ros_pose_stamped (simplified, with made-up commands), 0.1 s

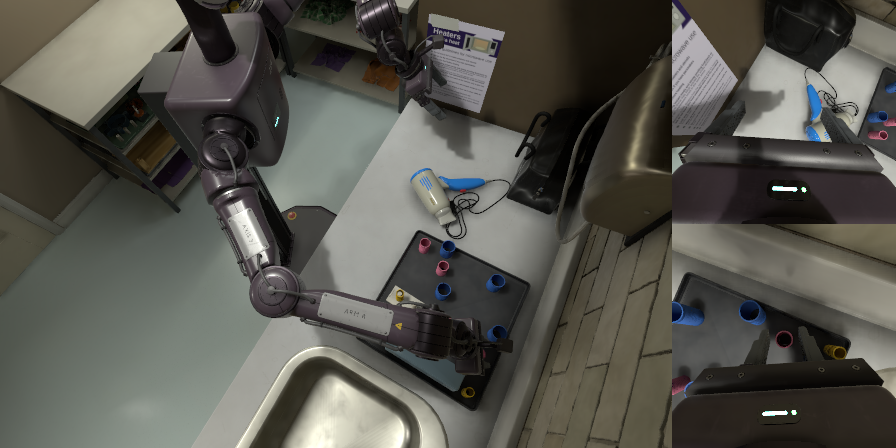R 645 -529 978, 50 0 -86, 0 -100 0, 41. L 553 88 1152, 64 -4 -76, -6 -100 0, 110. Base. Camera 428 -661 1907, -15 44 -89, 99 8 -12
right_pose: {position: {x: 0.6454, y: -0.5292, z: 0.9783}, orientation: {x: -0.965, y: 0.000, z: -0.261, w: 0.000}}
right_gripper: {position: 0.0412}
left_pose: {position: {x: 0.5527, y: 0.0880, z: 1.1518}, orientation: {x: 0.939, y: -0.029, z: 0.343, w: 0.009}}
left_gripper: {position: 0.1100}
base: {forward: 0.0000, left: 0.0000, turn_left: 0.000}

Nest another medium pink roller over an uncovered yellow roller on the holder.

right_pose: {position: {x: 0.6456, y: -0.5297, z: 0.9522}, orientation: {x: -0.966, y: 0.000, z: -0.260, w: 0.000}}
left_pose: {position: {x: 0.5535, y: 0.0876, z: 1.1511}, orientation: {x: 0.939, y: -0.029, z: 0.342, w: 0.009}}
